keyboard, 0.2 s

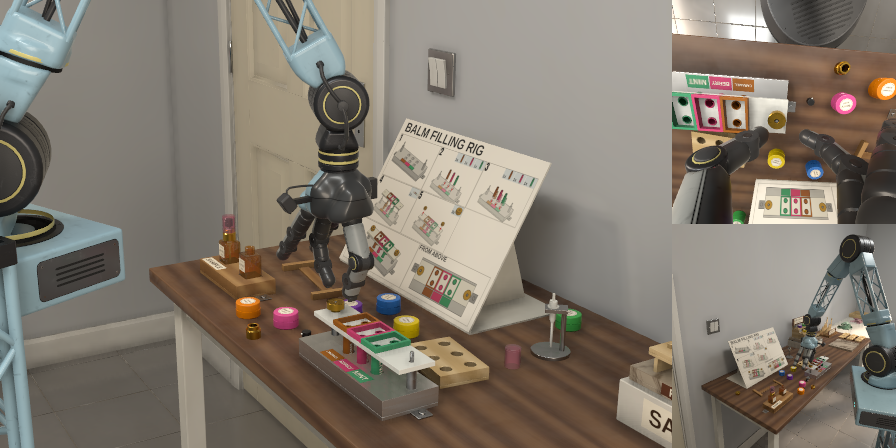R 3 539 1459, 0 100 1, -51 -1 86, 40, tips 0 -32 176, 30 124 158, 0 31 178, -30 123 158. Base. Camera 1452, 0 30 96, 100 0 0

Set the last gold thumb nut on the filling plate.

> d13 f9 w44
